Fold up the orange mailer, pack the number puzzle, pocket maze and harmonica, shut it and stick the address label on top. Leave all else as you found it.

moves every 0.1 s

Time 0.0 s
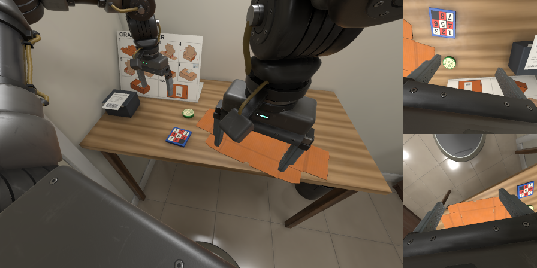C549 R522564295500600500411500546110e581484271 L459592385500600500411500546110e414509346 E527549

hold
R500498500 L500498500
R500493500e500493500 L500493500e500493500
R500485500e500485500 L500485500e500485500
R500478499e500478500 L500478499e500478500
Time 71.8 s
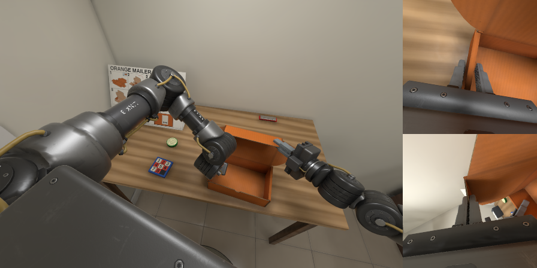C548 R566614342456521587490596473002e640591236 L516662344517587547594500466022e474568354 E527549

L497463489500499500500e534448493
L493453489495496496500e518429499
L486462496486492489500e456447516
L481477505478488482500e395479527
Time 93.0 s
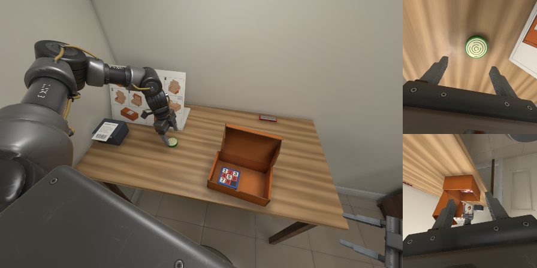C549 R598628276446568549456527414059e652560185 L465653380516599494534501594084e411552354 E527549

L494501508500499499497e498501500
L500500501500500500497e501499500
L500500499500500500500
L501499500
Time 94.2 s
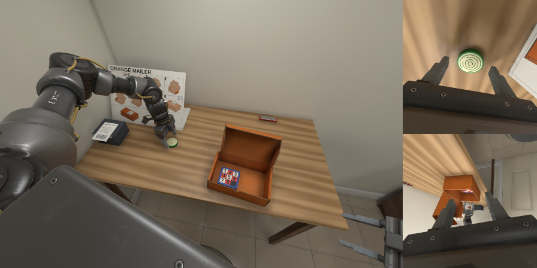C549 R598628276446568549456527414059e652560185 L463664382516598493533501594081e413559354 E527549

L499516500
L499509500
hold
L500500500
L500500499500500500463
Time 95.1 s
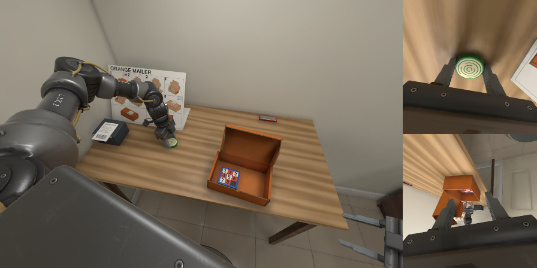C549 R598628276446568549456527414059e652560185 L463669382517598493533501594054e414562355 E527549

hold
L500497500
L500483501
L500467501
L500456500e489472498
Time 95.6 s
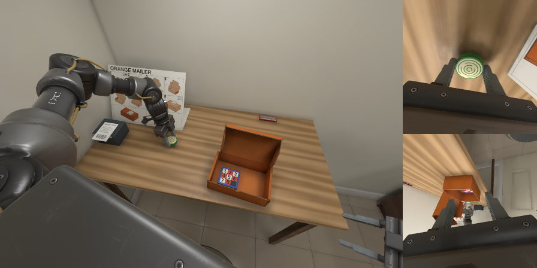C549 R598628276446568549456527414059e652560185 L463665382517598494533500594054e412559354 E527549

L500458499e491474499
L500472499e495482500
L500489500
L500499500
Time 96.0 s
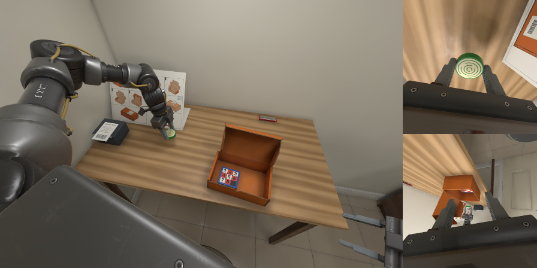C548 R598628276446568549456527414059e652560185 L463651382516598494533501594054e409551354 E527549

hold
hold
L515497482
L529495464
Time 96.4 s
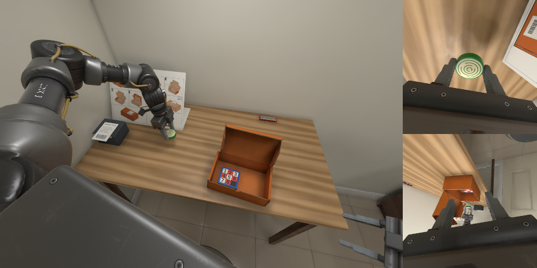C549 R598628276446568549456527414059e652560185 L464651381517598493533501594054e410551354 E527549

L537494453
L536494453500500500500
L536494455e519498507
L536494456
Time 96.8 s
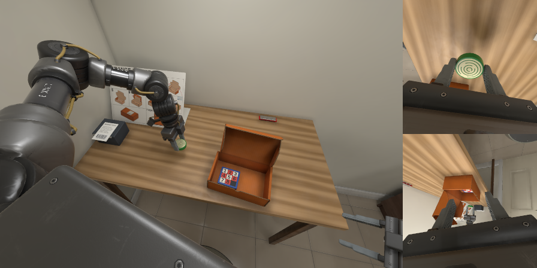C549 R598628276446568549456527414059e652560185 L478649362516598494533500594054e414552356 E527549

L534494457
L533495457
L533495458
L533495460e539499508
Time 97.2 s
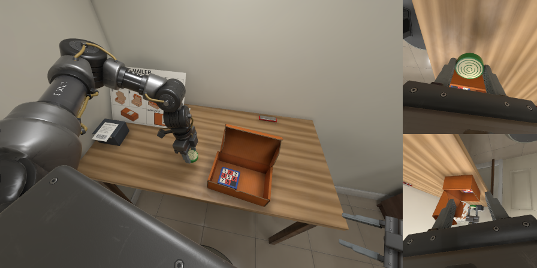C549 R598629276446568549456527414059e652560185 L491647346516598494533500594054e426552359 E527549

L534496462e544497507
L535497466e547498505
L539498473e549502502
L542501479
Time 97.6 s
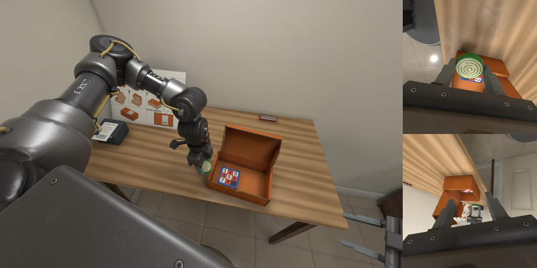C549 R598628276446568549456527414059e652560185 L505645332516598494533500594054e444552361 E527549

L544501484
L544502486
L544501490
L543501493
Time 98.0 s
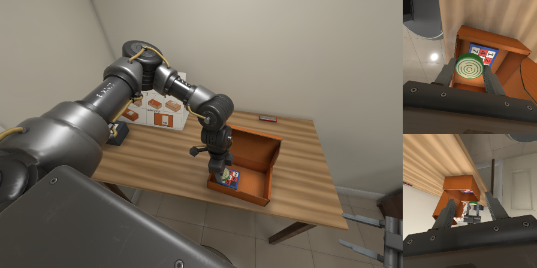C549 R598629276446568549456527414059e652560185 L520646327516598494533501594054e463554359 E527549

L542500495e540500490
L541500496e538499489
L541500497e536499488
L540501497
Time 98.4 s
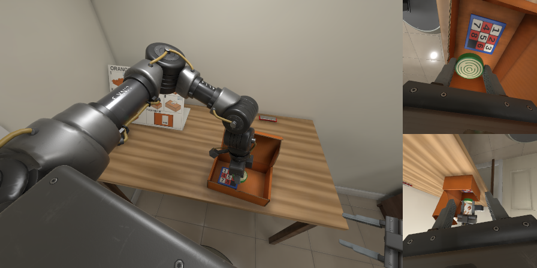C549 R598628276446568549456527414059e652560185 L537646325516598493533501594054e478554354 E527549

L533506499
L524514501
L514524504
L506531506
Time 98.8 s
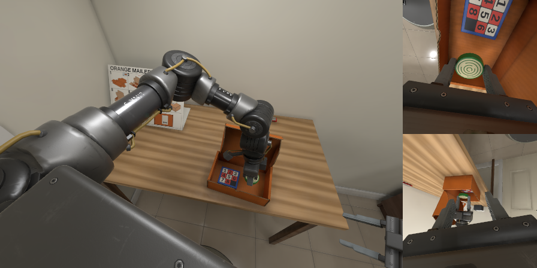C548 R598628276446568549456527414059e652560185 L549650325516598493533501594054e486558350 E527549

L501533505
L500533503
L500527501
L500520500e504510496
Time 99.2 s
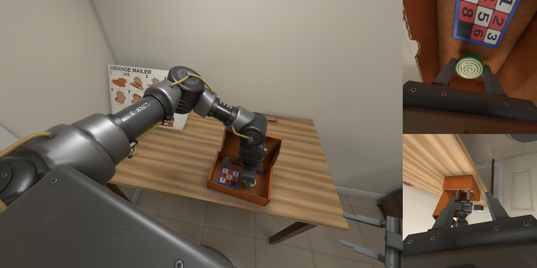C549 R598628276446568549456527414059e652560185 L550664326516598493533501594054e487567348 E527549

L500512500e501505498
L500507500500500500513
L499504500
hold
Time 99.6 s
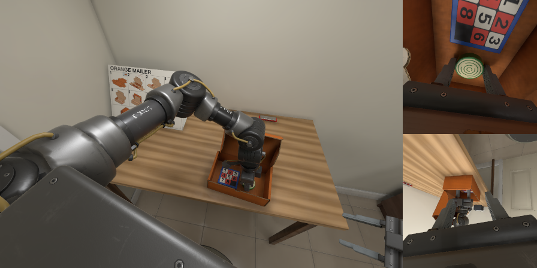C549 R598628276446568549456527414059e652560185 L550668326516598493533501594058e488569348 E527549

hold
hold
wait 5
R496479504505498505500 L499476500
R492459508509496509500 L498454498
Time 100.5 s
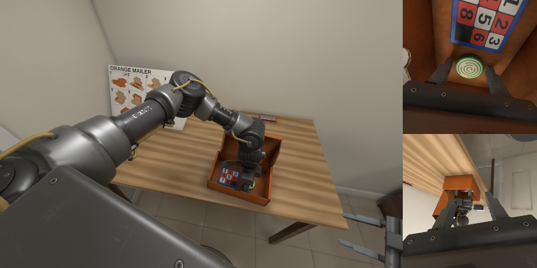C549 R597626277444566550456527414059e652560184 L550666326516598493533501594067e488568348 E527549

R490448510511496511500 L492443495
R489451509510496511500 L481454491e484467511
R490456509510496510500 L463471495e472476514
R492461509509496509500 L448486501
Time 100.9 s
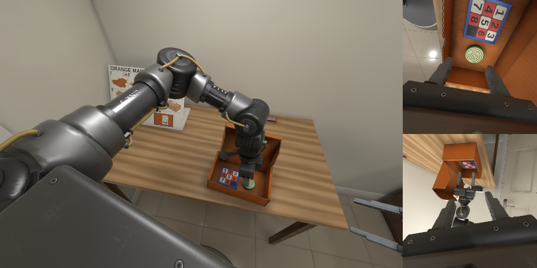C548 R593607281433550555457533416059e651557182 L543647325517598494533500594067e481555353 E527549

R494475506505497506500 L438495505
L438497506
L439496510
L440495515e438491509
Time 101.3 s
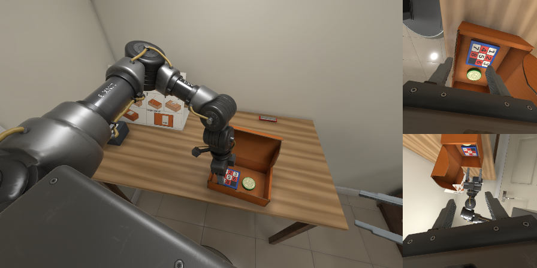C549 R592601282429544555457535417059e652556181 L520646327517598494533500594067e460554359 E527549

L441495519
L445495518
L464497512
R500500500 L484499505
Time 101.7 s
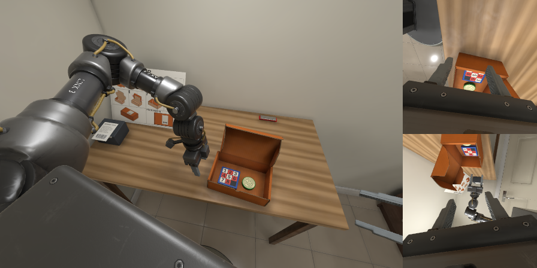C549 R592601282429544555457535417059e651556181 L500643333517598494533500594067e436550360 E527549

hold
hold
hold
hold
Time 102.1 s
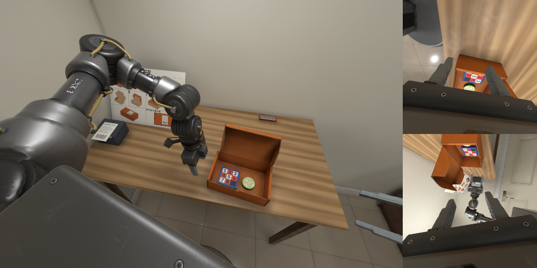C548 R592601282429544555457535417059e651556181 L498643334516598494533501594067e435550360 E527549

R498499500
R498499500 L499500501
hold
R499500500 L500500500
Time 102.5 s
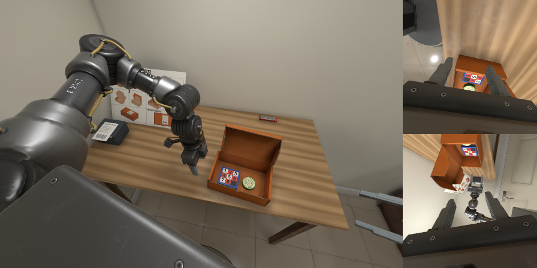C549 R592601282429544555457535417059e651556181 L498643334516598494533501594067e436550360 E527549

hold
hold
hold
B502500503
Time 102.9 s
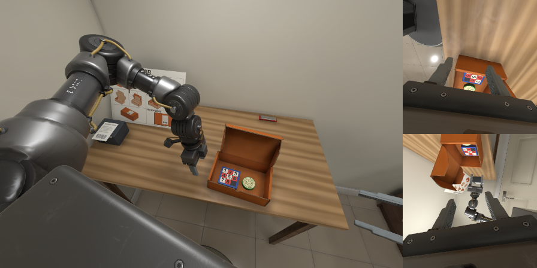C549 R592601282429544555457535417059e652556181 L498643334516598494533501594067e436551360 E527549

R501500500 B506500513
B512500527
R500500503500500500500 L499501502 B519501542
B525501555
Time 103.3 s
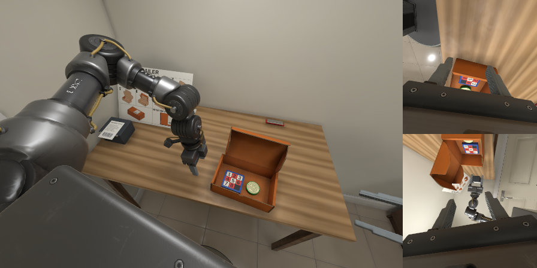C548 R592600282429544555457535417059e653556186 L498643334516598494533500594067e434551361 E527549

R498501504 B529502564
L499501501 B533502572
R499500501 B535502576
B536503577
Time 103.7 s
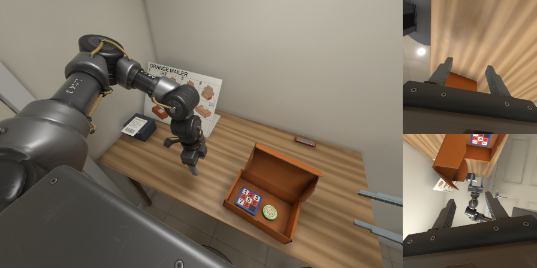C548 R592601282429544555457535417059e651556182 L498643334516598494533501594067e435551360 E527549

B535503577
B533502572
B530502563
B526502555
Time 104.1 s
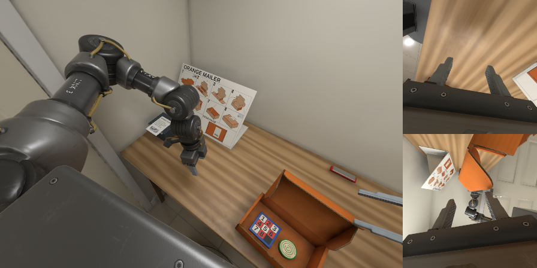C549 R592601282429544555457535417059e651556181 L498644333516598493533501594067e435551359 E527549

B520501544
L500499499 B513501528
R500499497 B507501514
R500499495 L501498498
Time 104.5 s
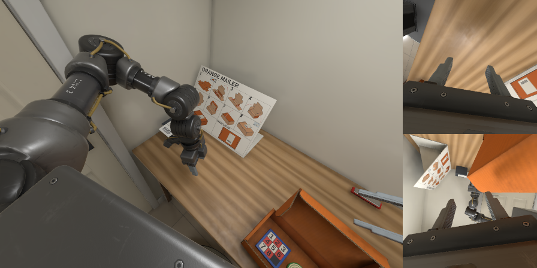C549 R592601282429544555457535416059e652556181 L498644333516598493533501594067e435551359 E527549

hold
hold
R500500501
hold
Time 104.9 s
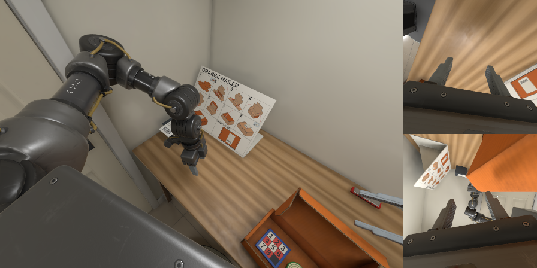C548 R592601282429544555457535417059e651556181 L498643334516598494533501594067e436551360 E527549

hold
hold
hold
B500500500 E496500
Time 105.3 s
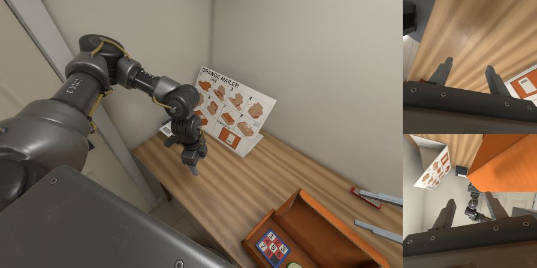C549 R592600282429544555457535417059e651556181 L498643334516598494533501594067e436550360 E527549

E478498
E448494
E413490
E383487
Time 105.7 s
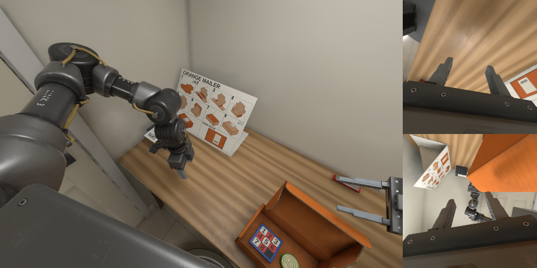C548 R583601296421544543471535411059e658556206 L482644332517598496518501598067e416551348 E518548

E365486
E364486
E380487
E410490
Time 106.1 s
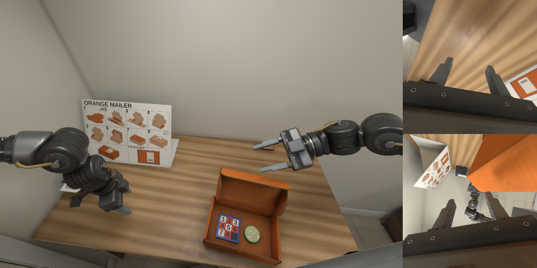C545 R543602326410544501516535408059e651557282 L437645311517598505470501595067e371552294 E490545

E446494
hold
hold
hold
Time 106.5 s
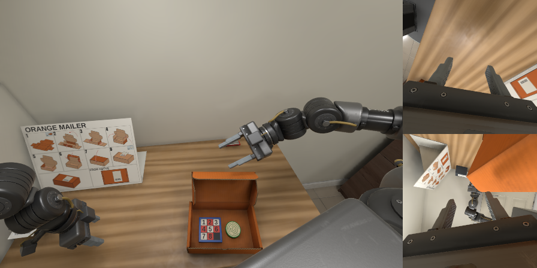C543 R518602333413544479538535414059e634558316 L419645293515598509447501585067e359552261 E476544

hold
hold
hold
R509507524500503491507
R518513549500507483514
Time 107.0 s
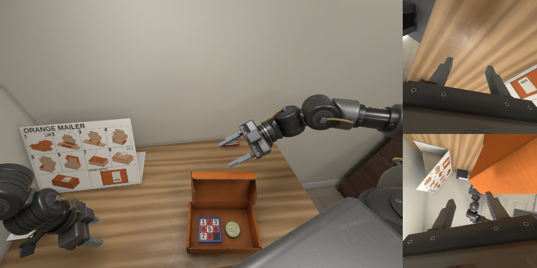C543 R519603336414547479539534414060e633558318 L419645293515598509447501585067e359552260 E475544

R523513565500509478500
R523510565500510478506
R523505563500509478500
R523503560500509478506
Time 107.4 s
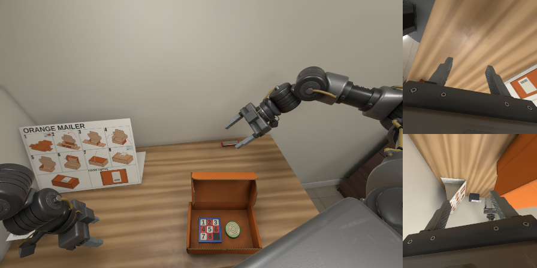C543 R529608363431572490536521409085e626556327 L419645293515598509447501585067e359552260 E475544

R520506554500509478500
R517515547500508479505e465488529
R513530538501508480500
R510543529501508481506
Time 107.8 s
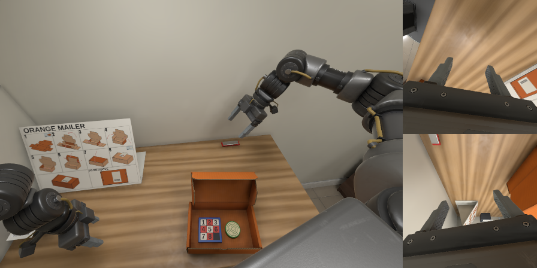C543 R536615380452587496530512405096e613553338 L419645293515598509447501585067e359552260 E475544

R508551522500508481500
R508550520500508481505
R507549519501507482500
R507548518501507483504e465510517
